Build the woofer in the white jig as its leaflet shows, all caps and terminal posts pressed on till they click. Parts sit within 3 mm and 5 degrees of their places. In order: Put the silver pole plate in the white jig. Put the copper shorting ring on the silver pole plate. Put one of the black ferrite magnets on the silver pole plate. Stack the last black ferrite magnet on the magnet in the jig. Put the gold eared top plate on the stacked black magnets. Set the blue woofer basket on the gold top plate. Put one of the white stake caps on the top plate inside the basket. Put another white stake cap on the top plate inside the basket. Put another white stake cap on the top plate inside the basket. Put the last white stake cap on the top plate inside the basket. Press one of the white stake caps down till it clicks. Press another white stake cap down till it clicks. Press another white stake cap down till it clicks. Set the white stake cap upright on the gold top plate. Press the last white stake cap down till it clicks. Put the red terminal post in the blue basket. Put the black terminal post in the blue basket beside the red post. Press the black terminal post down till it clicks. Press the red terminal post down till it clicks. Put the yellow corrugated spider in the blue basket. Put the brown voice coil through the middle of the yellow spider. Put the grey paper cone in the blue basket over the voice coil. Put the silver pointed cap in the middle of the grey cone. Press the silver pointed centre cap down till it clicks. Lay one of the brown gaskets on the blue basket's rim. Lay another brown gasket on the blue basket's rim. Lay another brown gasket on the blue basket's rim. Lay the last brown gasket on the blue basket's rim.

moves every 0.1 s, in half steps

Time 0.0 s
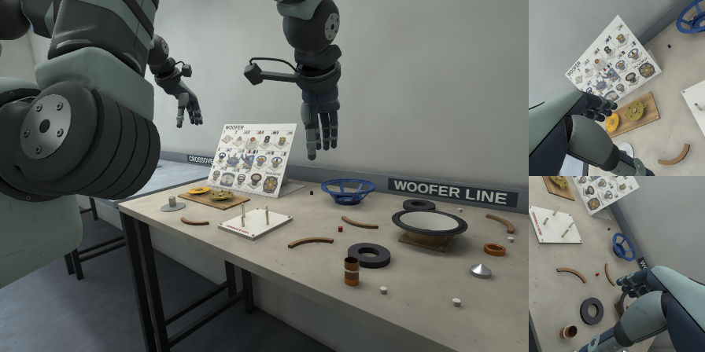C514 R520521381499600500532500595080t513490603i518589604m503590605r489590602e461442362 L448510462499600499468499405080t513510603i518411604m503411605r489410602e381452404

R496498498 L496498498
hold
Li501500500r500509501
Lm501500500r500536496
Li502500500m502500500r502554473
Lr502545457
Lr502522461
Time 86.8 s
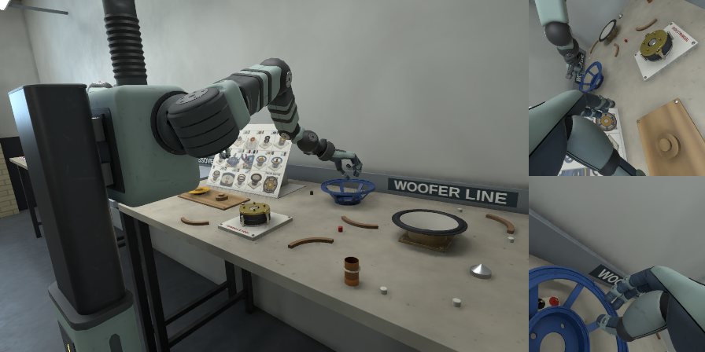C514 R569566501535594504593465512016t513525604i520554606m505554605r492534556e506485449 L449545525500600500408500539080t513518600i517406602m503403601r489403598e361483521

R508516511502516496500e497560521
R505508504501508498500
R500502500
hold
R500498496500500500500
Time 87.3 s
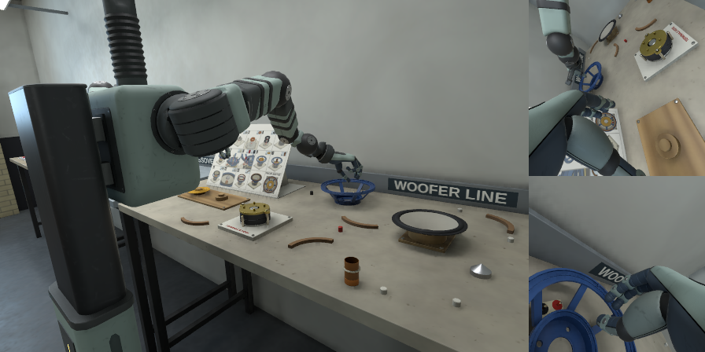C514 R569568503536593503593464507016t513525604i520554606m505554605r492534556e506492451 L449545525500600500408500539080t513518600i517407603m503403601r489403598e361483521

hold
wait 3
R501498494 L502498496
hold
hold
L500498496
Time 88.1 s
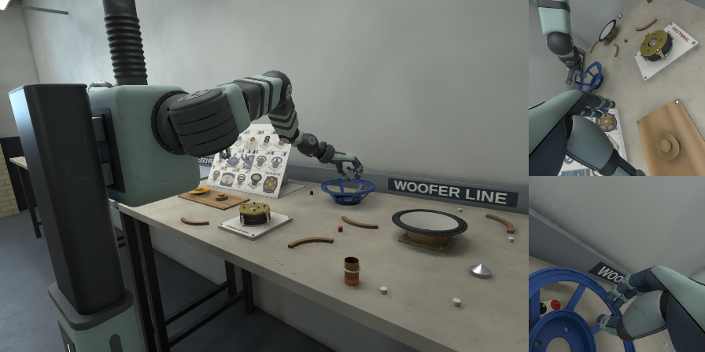C514 R570568502536593503593464507016t513525604i520554606m505554605r492534556e506492451 L449545524500600500408500539080t513518600i517407603m503403601r489403598e362483521

hold
R502508496
R506522496
R512536497
R516544499
R517544497
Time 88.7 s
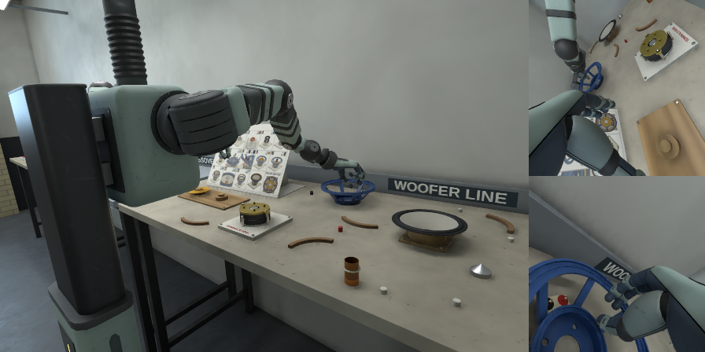C514 R572575502536593502593464507016t513525604i520554606m505554605r492534556e507499452 L449545524500600500408500539080t513518600i517407603m503403601r489403598e362483521

R514544498
R512538497
R506532496
R502520496
hold
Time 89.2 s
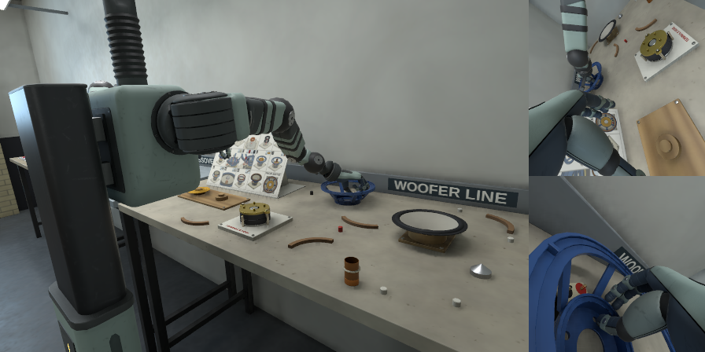C514 R575584503536593503593464507016t513525604i520554606m505554605r492534556e507509452 L449545524500600500408500539080t513518600i517407603m503403601r489403598e362483521

hold
R500500496
hold
hold
hold
R501502494t499499501
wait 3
R502502496498502499500
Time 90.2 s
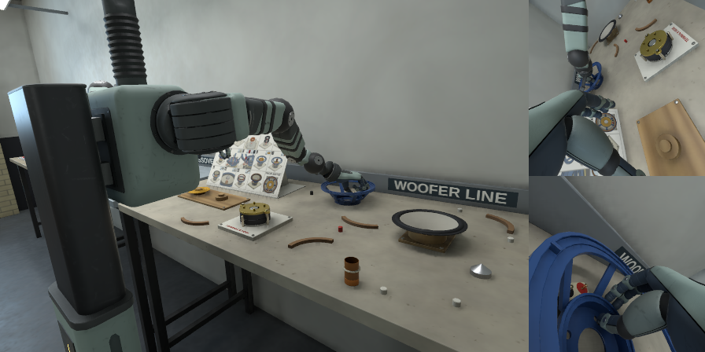C514 R575584503536593503593464506015t513526605i520554606m505554605r492534556e507509452 L449545524500600500408500539080t513518600i517407603m503403601r489403598e362483521

R503502495t499501500i500498500m500498500
Rt500505500i500494500m500495500
Rt500505500
Rt500505500i500494500m500499500
Ri500500499
Rt500506498i499496498m500496498r500500499
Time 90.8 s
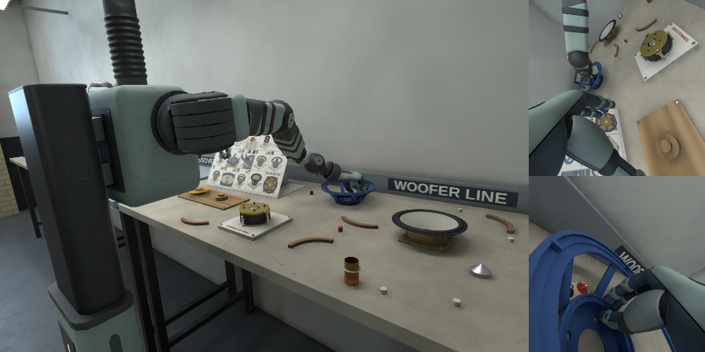C514 R575584502536593502593464506007t513531605i520550606m505552606r492534556e507510452 L449545524500600500408500539080t513518600i517407603m503403601r489403598e362483521

Rt501512495i498493497m500492497r500500497
Rt502516493i498489497m500490496
hold
R499496497501500503500r500500498
R499494497501500507500r500500498
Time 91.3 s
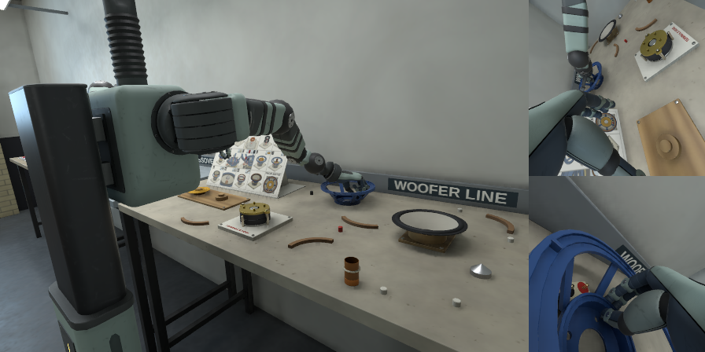C514 R575585502534594502594466506003t513533604i520548606m506550605r492534552e507510452 L449545524500600500408500539080t513518600i517407603m503403601r489403598e362483521

R502492496499500511500i498491496r500500498
R504490495499500515500r500500498
R504486495500500522500
R504480495500500527500r500500498
R501466494499498526500
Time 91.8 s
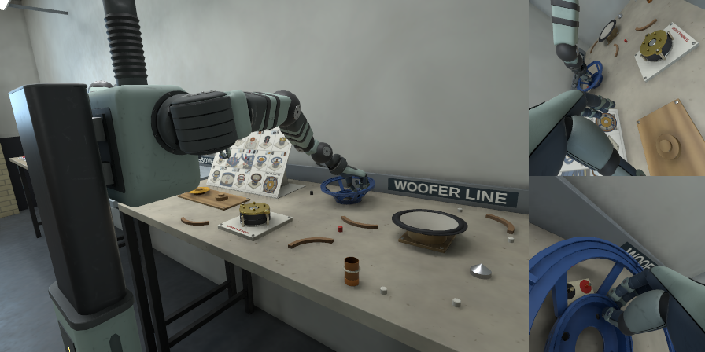C514 R575582502517599501598483506000t513536603i519547605m506548605r492534549e511504450 L449545524500600500408500539080t513518600i517407603m503403601r489403598e362483521

R495452493498492523500t502510496r500501498
R477454487498480514500
R461466479499468506500
R453476478499462502500
R452480479500462500500m499493496r500501499
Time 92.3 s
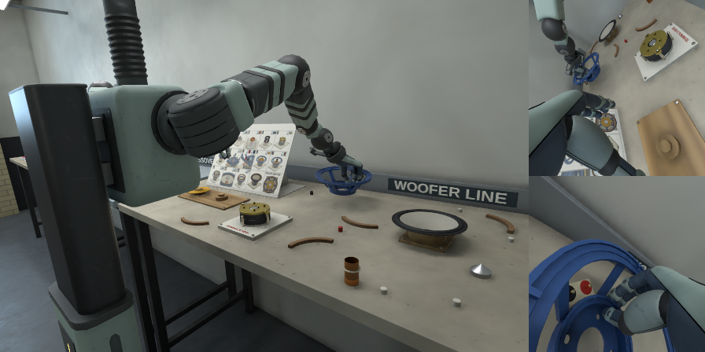C514 R567573499508600502595492530000t512536603i519547605m506548605r492535548e516485442 L449545524500600500408500539080t513518600i517407603m503403601r489403598e361483521

R452486479500462500500
R452488479500462500500
R455488478499462502500
R455488478499462502500
R455488478500462500500
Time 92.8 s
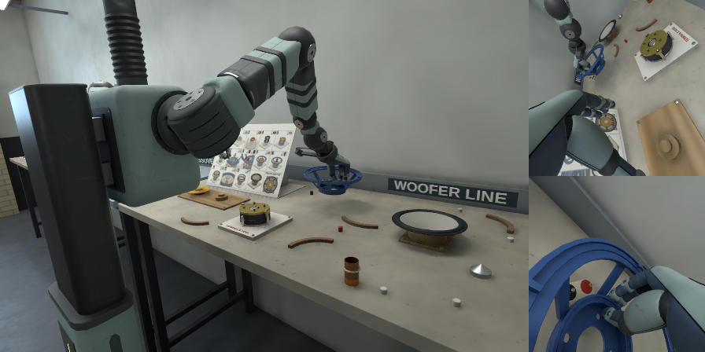C514 R555570494507600504579492561000t512536603i519547605m505548605r492536547e518472433 L449545524500600500408500539080t513518600i517407603m503403601r489403598e362483521

R454490480500462500500
R454490480499462502500
R454490480499462502500
R455490478499462502500
R455492478500462500500
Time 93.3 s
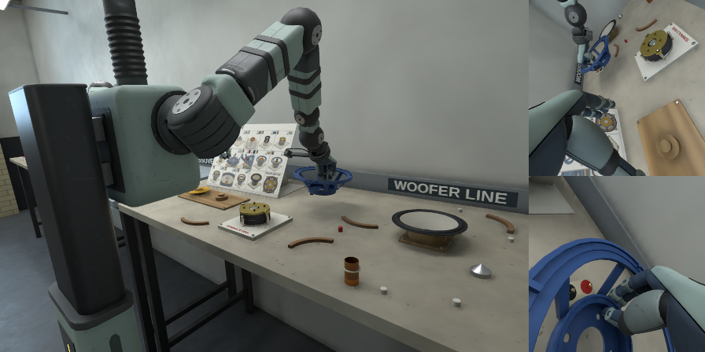C514 R542568489505600506553492584000t512536603i519547605m505548605r492536547e520465424 L449545524500600500408500539080t513518600i517407603m503403601r489403598e362483521

R455492478500462500500e516492466
R454490480499462502500
R454492480499460502500
R454492480500460500500
R455494478500462500500
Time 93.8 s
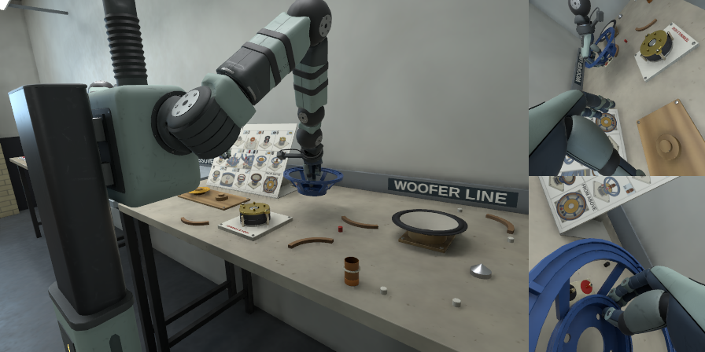C514 R530566485502600508521492597000t512536603i519547605m505548605r492536547e523462416 L449545524500600500408500539080t513518600i517407603m503403601r489403598e362483521

R454492480499462502500
R454492480499462502500
R454494480500462500500
R455494478500462500500
R452494479500460500500
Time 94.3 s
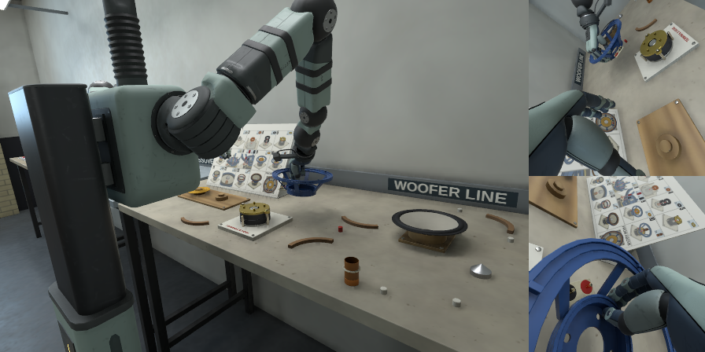C514 R518564480499600508486492599000t512536603i519547605m505548605r492536547e525461411 L449545524500600500408500539080t513518600i517407603m503403601r489403598e362483521

R454494480500462500500t503509497m499492496
R454494480497462501500
R454494480497462501500
R454494480500462500500
R454496480500462500500
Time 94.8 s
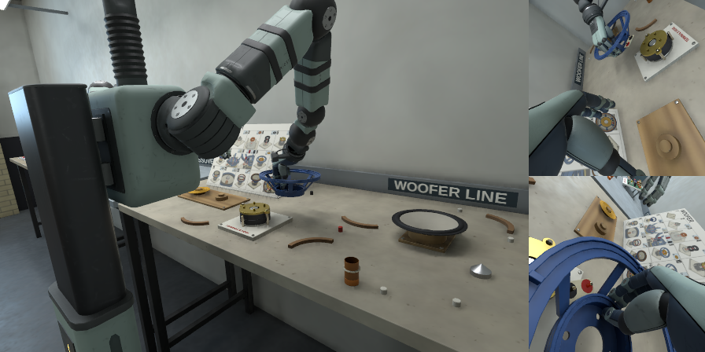C514 R506563475496600507453492588000t513535603i519547605m504547605r492536547e525460410 L449545524500600500408500539080t513518600i517407603m503403601r489403598e362483521

R452496479500462500500
R452496479500462500500
R454496480499460502500
R454496480497460501500
R453498482500462500500
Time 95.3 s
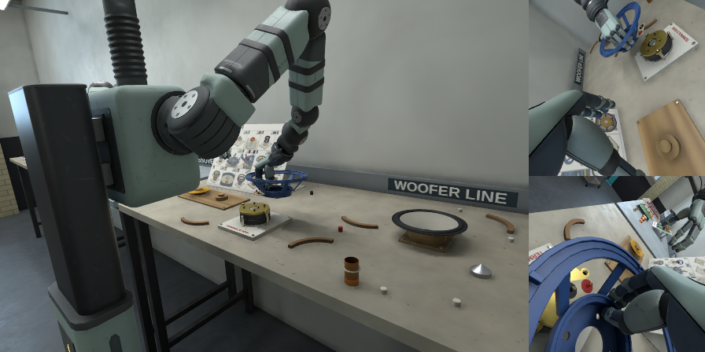C514 R494563470493600505425492566000t513535603i519547605m504547605r492536547e523460413 L449545524500600500408500539080t513518600i517407603m503403601r489403598e362483521

R453498482500462500500
R454498480500462500500
R456498481500462500500
R456500481498464499500
R461502484498468499500
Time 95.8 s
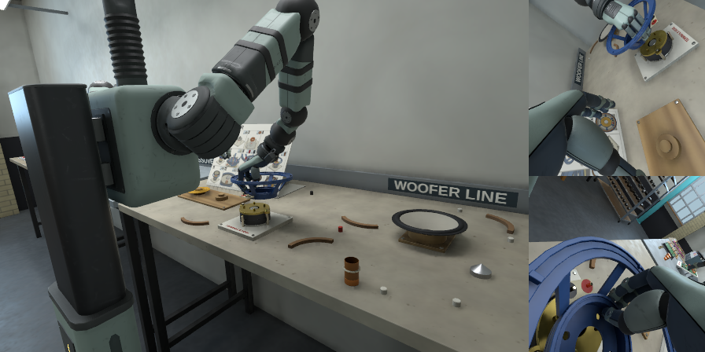C514 R482563466492600502408492537000t513535603i519547605m504547605r492536547e518459419 L449545524500600500408500539080t513518600i517407603m503403601r489403598e362483521

R468504484500474500500
R475506488500480500500
R481508489500484500500
R490504493500490500500
hold
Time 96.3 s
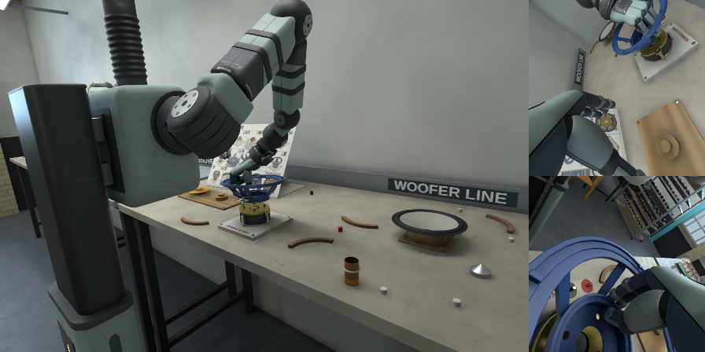C514 R477564464492600501403492523000t513535603i519547605m504547605r492536547e516460424 L449545524500600500408500539080t513518600i517407603m503403601r489403598e362483521

hold
hold
Rt502509497
hold
R500498500
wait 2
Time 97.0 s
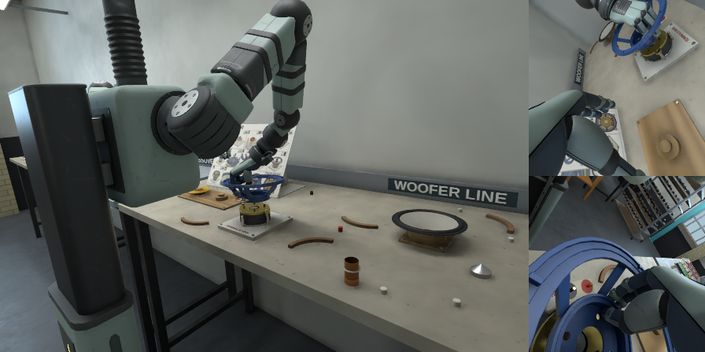C514 R477564464492600501403492523000t512536603i519547605m504547605r492536547e515460424 L449545524500600500408500539080t513518600i517407603m503403601r489403598e362483521

hold
R498504495505502498500
R497508496508504497500
R497510496510504498500
R497512496510502498500
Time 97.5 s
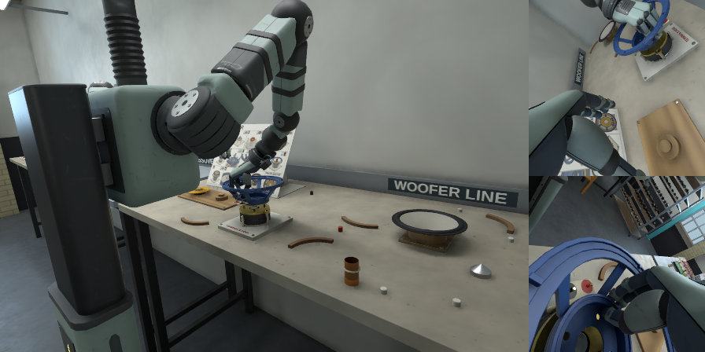C514 R477566464493600506404491525000t512535603i519547605m504547605r492536547e516460424 L449545524500600500408500539080t513518600i517407603m503403601r489403598e362483521

R497514496507502499500
R497512496504502500500
R498508495
hold
R499498497
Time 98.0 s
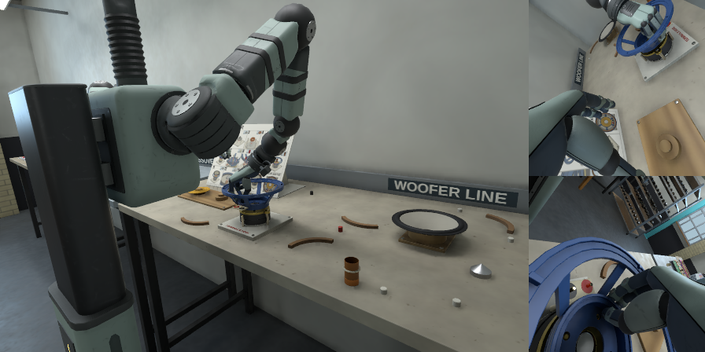C514 R476569464493599509404491526000t512535603i519547605m504547605r492536547e517463425 L449545524500600500408500539080t513518600i517407603m503403601r489403598e362483521

hold
hold
hold
hold
R499498497501498498500
R499500497
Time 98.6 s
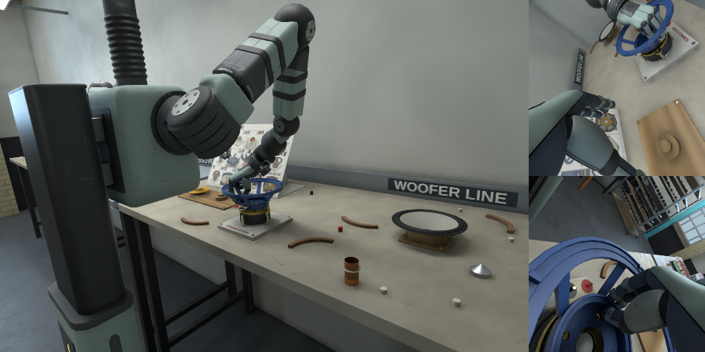C514 R476569464493599509404491525000t512535603i519547605m504547605r492536547e517462425 L449545524500600500408500539080t513518600i517407603m503403601r489403598e362483521

R500502496
R502504496502498501500
R502506496
R501508498
R499508497
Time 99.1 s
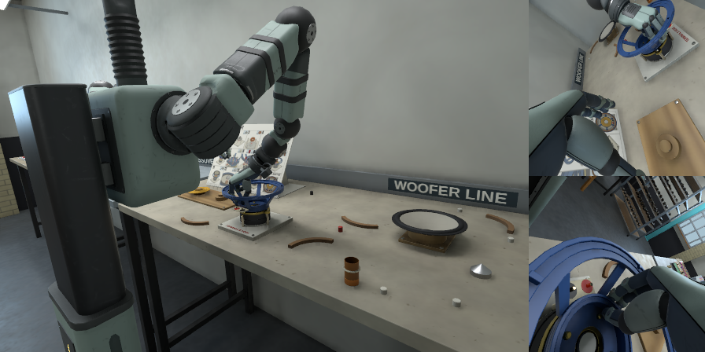C514 R476570464492599510403490524000t512536603i519547605m504547605r492536547e518464426 L449545524500600500408500539080t513518600i517407603m503403601r489403598e362483521

R499508497t502508497i499492497m500492495
R502508496
R502496496
hold
hold
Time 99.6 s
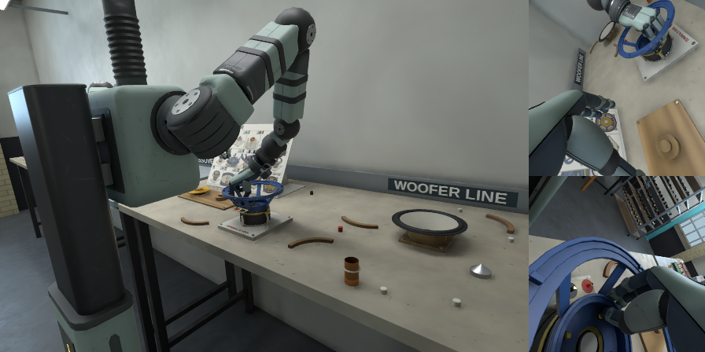C514 R476571464493599510403491524000t512536603i520547605m504548604r492536547e518464426 L449545524500600500408500539080t513518600i517407603m503403601r489403598e362483521

hold
hold
hold
R502498496501500507500 L485488508
R502500496504500515500 L471480524
R504500495507498519500 L458482537
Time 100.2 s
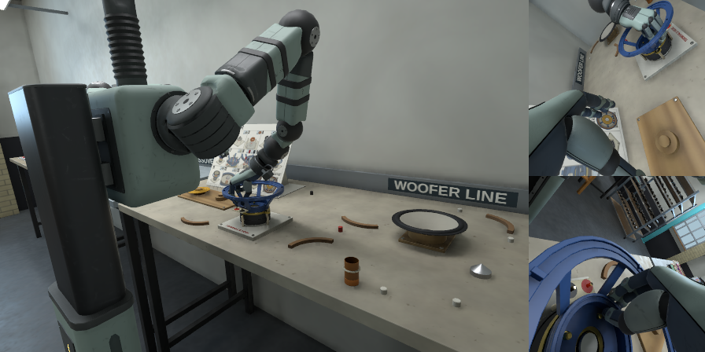C514 R476571464488599511404485524000t512535603i520547605m504548604r492536547e520466425 L446543527500600500408500539080t513518600i517407603m503403601r489403598e359484520

R504502495506498520500t502506498i499494498m500494497 L450492545
R504504495504498520500t501502499i500498499m500497498 L448500544
R502504496505498518500t500499500i500500499m500499499 L455506538
R502502496505498513500i500499499m500499499 L466510530
R502500496504500511500t500498501i499499500m500499499 L475514519
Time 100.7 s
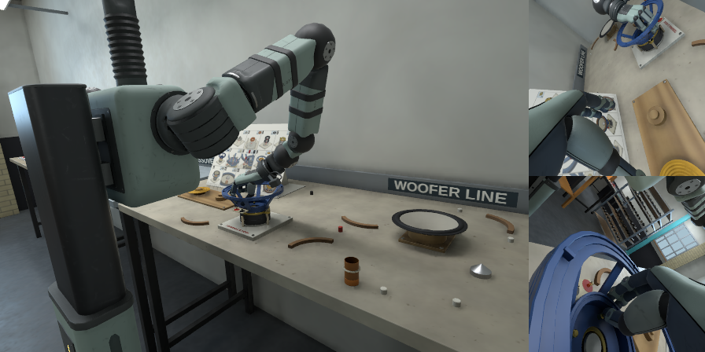C514 R476571464472595514407470521002t512535602i520550605m504551606r492536547e527473423 L435544538501600500408501539080t513518600i517407603m503403601r489403598e354488518

R501496498498500508500i499499500m500499499 L485508508
R498494499494500508500t500495501i499501500m500501499 L496502500
R498494499492500507500t501490501i500505499m500504498r500499502
R500494500492500507500t501488501i500506499m500505499r500499504
R501492498494500504500t502487501m501505500r500499504
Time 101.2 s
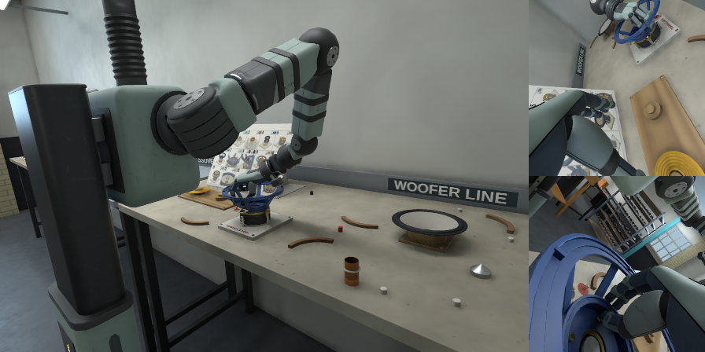C514 R476570464466593510409465523012t511529603i520554605m504554604r492535548e529476422 L433545539500600500408500539080t513518600i517407603m503403601r489403598e353489518

R501490498t502488501i500502500m501502500r500499505
R499488497t503490501i500500501m501500501r500499504
R499484497t502495501r500499504
R504478495t500503500
R509472495t499506500
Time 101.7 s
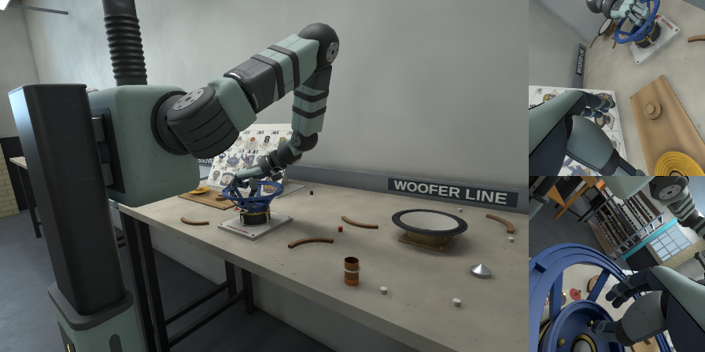C514 R476566464466594509409465523026t514517605i520556606m506556605r492534555e528473421 L433545539500600500408500539080t513518600i517407603m503403601r489403598e353489518

R514460494
R518448491
R523434489500504500500
R530428488500508500500
R549442481499520497500
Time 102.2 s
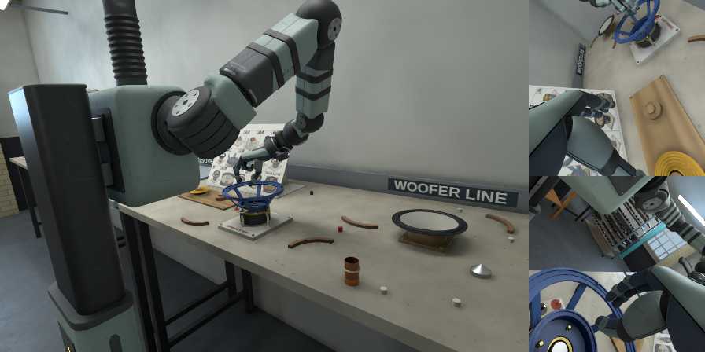C514 R482552463466594510410465526020t513523604i520555606m506556605r492534555e527463410 L433545539500600500408500539080t513518600i517407603m503403601r489403598e354489518

R566466474499530497500
R576480472498536495500
R577488473498538495500
R577490473498538495500
R576492472497538496500
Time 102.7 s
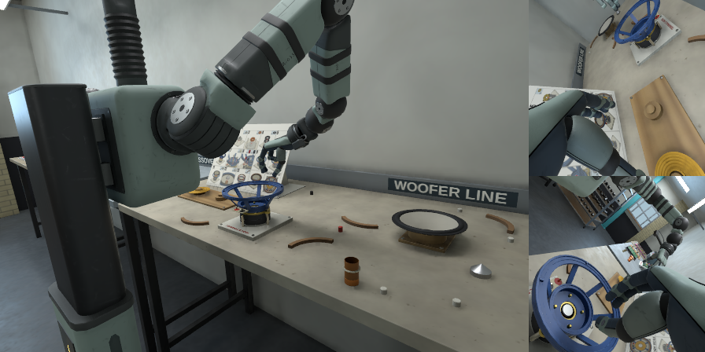C514 R501546457475595518421469553020t513523604i520555606m506556605r492534555e528458390 L433545539500600500408500539080t513518600i517407603m503403601r489403598e354489518

R575494474495538496500
R575496474495538496500
R575496474495536496500
R576498472495536496500
R575498474495538496500
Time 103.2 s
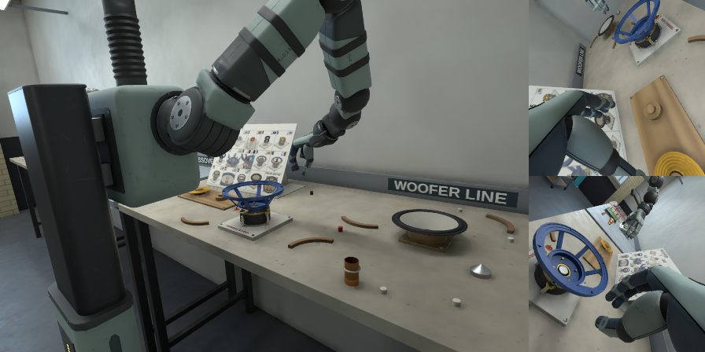C514 R522545451484597521443474578020t513523604i520555606m506556605r492534555e526457377 L433545539500600500408500539080t513518600i517407603m503403601r489403598e354489518

R575498474495538496500
R575500474495538497500
R575502474495538497500
R574504476495536497500
R569504476495534497500
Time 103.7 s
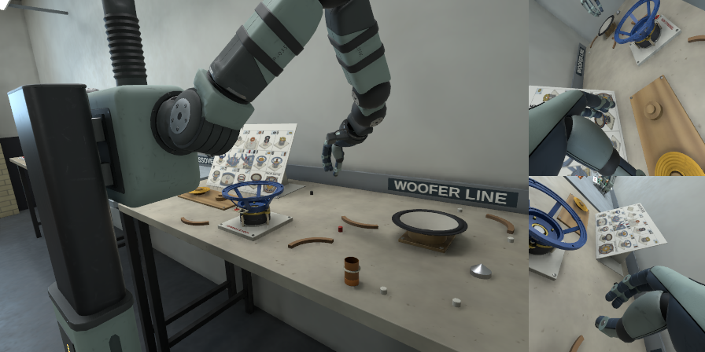C514 R542546445494598520472479594020t513523604i520555606m506556605r492534555e525457370 L433545539500600500408500539080t513518600i517407603m503403601r489403598e354489518

R561504478496532498500
R552508483496528498500
R540512486498520499500
R529512490498514499500
R517508493498508499500
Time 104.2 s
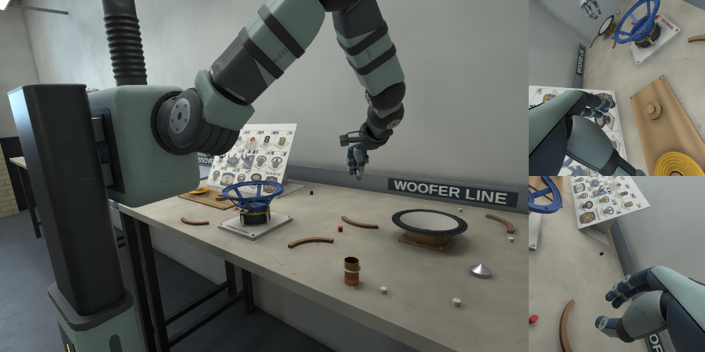C514 R555548441499598518493482598020t513523604i520555606m506556605r492534555e526459369 L433545539500600500408500539080t513518600i517407603m503403601r489403598e354489518

hold
hold
R496498498500500500500
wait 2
R498500499e503506495
R497498501
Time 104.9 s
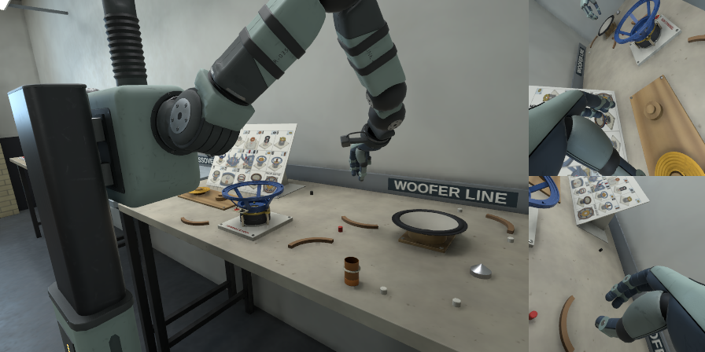C514 R556549441499599517495483598020t513523604i520555606m506556605r492534555e526459368 L433545539500600500408500539080t513518600i517407603m503403601r489403598e354489518

hold
hold
hold
R499500497t499499500i500502500m500499499
Rt499492502i499510502m499493495
Rt500481501i497522501m499484481
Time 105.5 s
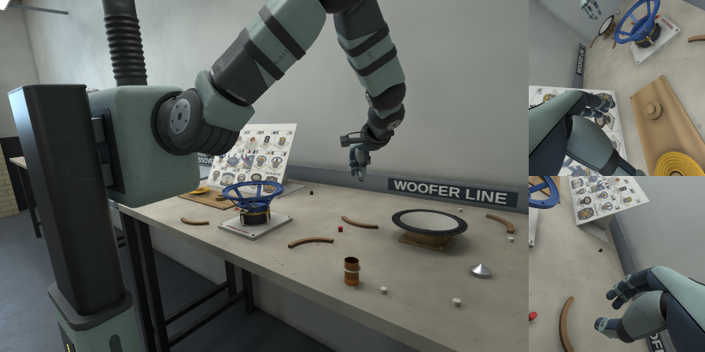C514 R556549441499599517495483598025t512519606i519561607m505552602r492534555e526460368 L433545539500600500408500539080t513518600i517407603m503403601r489403598e354489518

Rt500472500i495528499m499483468
Rt501474497i497524497m499488467
hold
Rt500492498i498505498m501499489
Ri497502499m501500494
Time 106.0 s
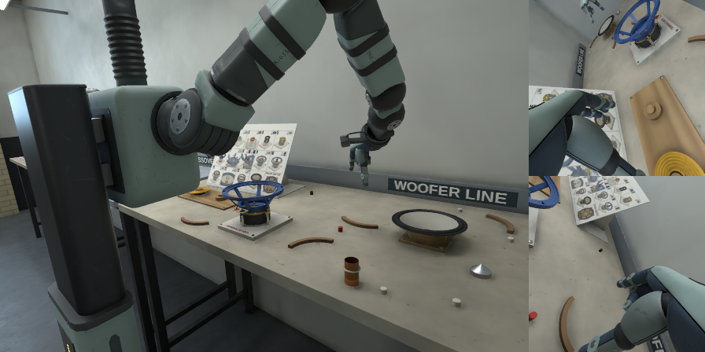C514 R556549441499599517495483598059t513490603i515587605m505536565r492534555e526460368 L433545539500600500408500539080t513518600i517407603m503403601r489403598e354489518

hold
hold
hold
hold
B502494500
B505481500
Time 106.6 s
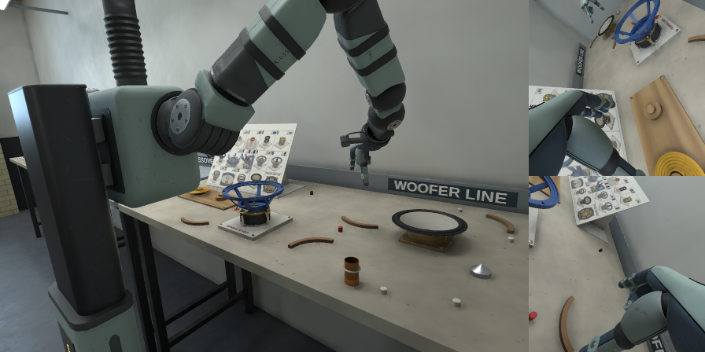C514 R556549441500599517495483598060t512489603i513589604m505536562r492534555e527460368 L433545539500600500408500539080t513518600i517407603m503403601r489403598e354489518

R502500496 B510465500
B514453500
B516447499
B516445499
B514450499
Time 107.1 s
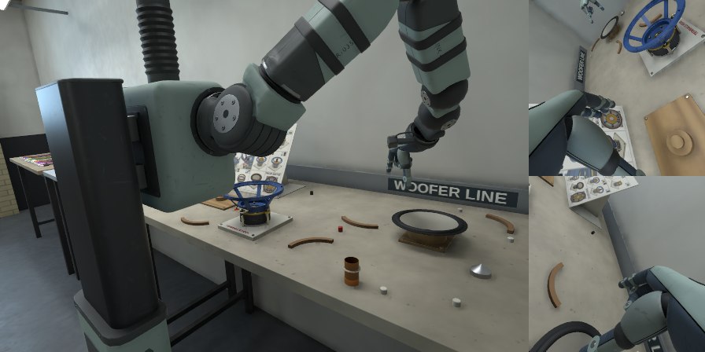C514 R579549429499598517495483598060t512490603i513589604m505536562r492534555e549460356 L457545527500600500408500540080t513518600i517407603m503403601r489403598e377489507

B511461500
B507475500
hold
hold
hold
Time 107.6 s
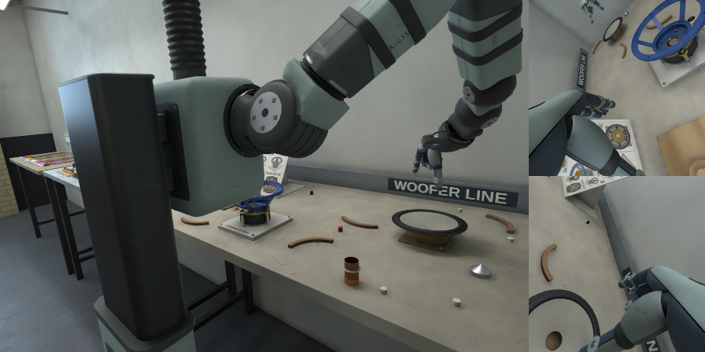C514 R589549424499598517495483598060t512490603i513589604m505536562r492534555e559459351 L467545522500600500408500540080t513518600i517407603m503403601r489403598e387489501

hold
hold
hold
hold
hold
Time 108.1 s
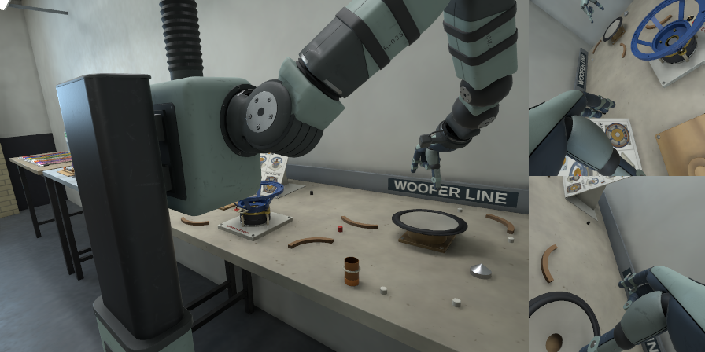C514 R589549424499599517495483598060t512490603i513589604m505536562r492534555e559460351 L467545522500600500408500540080t513518600i517407603m503403601r489403598e387489502

hold
R514498494498508499500t500507502i500498501
R535500488498516499500t500510501i500495501
R551512482497524501500t500513501i500491501
R557524478497528501500t500512500i500490501
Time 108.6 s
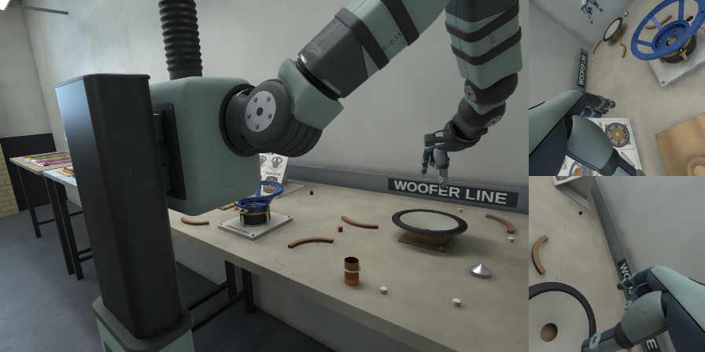C514 R595550422501599516505484599048t513499605i513583605m505536562r492534555e560460351 L466545522500600500408500540080t513518600i517407603m503403601r489403598e387489502

R564532477496532500500t500510500i500490500
R569536477495534502500t500510500i500490500
R571540476495536502500t500511500i500489500
R573542477496536500500t500512500i500489500
R573544477496536500500t500509500i500489500
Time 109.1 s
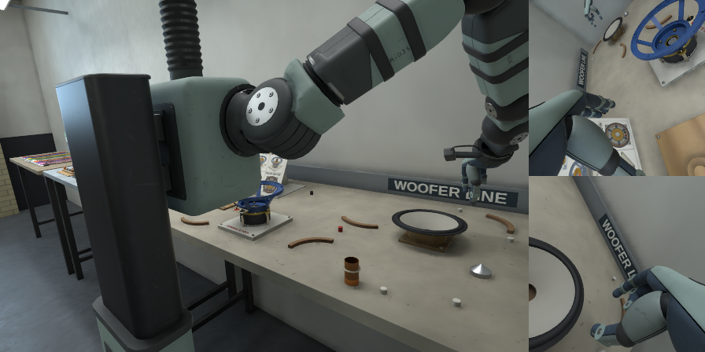C514 R614560417504599510535489593024t513515605i513567605m505536562r492534555e566467354 L466545522500600500408500540080t513518600i517407603m503403601r489403598e387489502

R571544476495534502500t500501500i500496500
R569544477495534502500t501515496i501482496m500500498r500500499
R564544477497532501500t500501500i500498500m500500501r500500501
R556542480497528501500t500504499i500495499m500500501r500500501
R548538483497524501500t501515495i502486495m500500499r500500499
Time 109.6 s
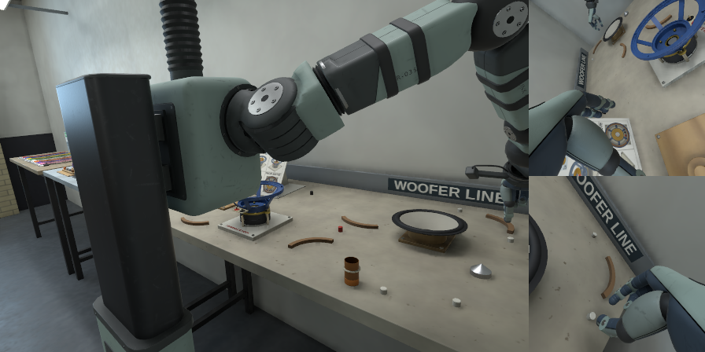C514 R632572411504600505560493579010t513523604i513556605m505536562r492534556e573478359 L466545522500600500408500540080t513518600i517407603m503403601r489403598e387489502

R536532489497518501500t500498501i500502501m500501500r499500500
R524526492500512500500r499500500
R512514494500506500500m500500501r500500501
R504504497t500495501
hold
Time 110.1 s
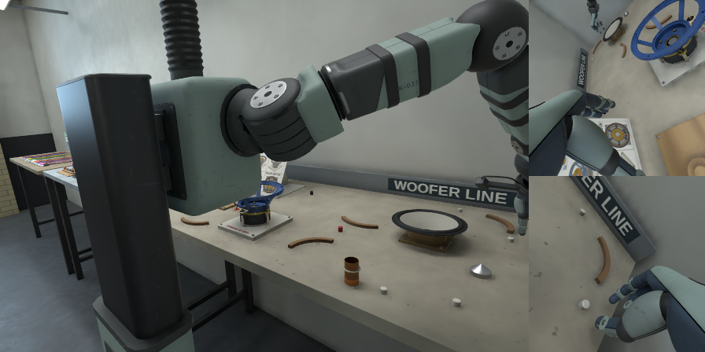C514 R638578410503600504568495573012t513522605i513557606m505537562r491534556e575483362 L466545522500600500408500540080t513518600i517407603m503403601r489403598e387489502

hold
hold
R495502502
R494504504
R493506505
R493506505
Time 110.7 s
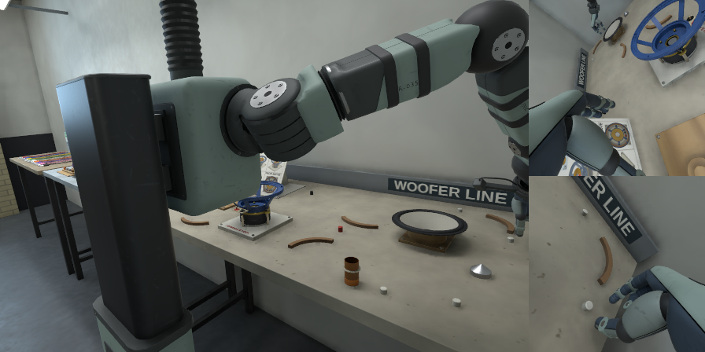C514 R637579410503600504568495573013t513522605i513557606m505537562r492534556e575484363 L466545522500600500408500540080t513518600i517407603m503403601r489403598e387489502

R493506505
R493506505
R492506507
R492506507
R493506505
